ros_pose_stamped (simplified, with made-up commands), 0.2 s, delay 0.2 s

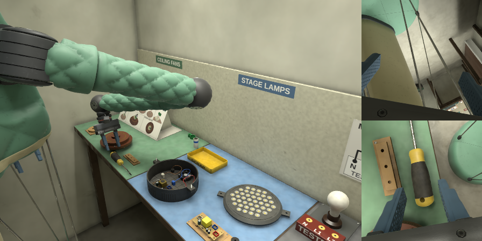R 464 -67 75, -14 -35 -93, -93 38 -1, 46. L 244 278 -8, -16 -65 -74, 51 -70 50, 110. Base. Camera -295 -895 679, 79 46 -41, 50 -87 -2
right_pose: {position: {x: 0.4641, y: -0.0667, z: 0.0748}, orientation: {x: 0.548, y: -0.815, z: 0.108, w: 0.156}}
right_gripper: {position: 0.0455}
left_pose: {position: {x: 0.2438, y: 0.2781, z: -0.0077}, orientation: {x: 0.906, y: 0.223, z: -0.168, w: 0.319}}
left_gripper: {position: 0.1100}
base: {forward: 0.0000, left: 0.0000, turn_left: 0.000}

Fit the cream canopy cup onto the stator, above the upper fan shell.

right_pose: {position: {x: 0.4680, y: -0.0622, z: 0.0909}, orientation: {x: 0.565, y: -0.803, z: 0.110, w: 0.155}}
right_gripper: {position: 0.0855}
left_pose: {position: {x: 0.2439, y: 0.2782, z: -0.0078}, orientation: {x: 0.906, y: 0.223, z: -0.167, w: 0.319}}
base: {forward: 0.0000, left: -0.0001, turn_left: -0.001}
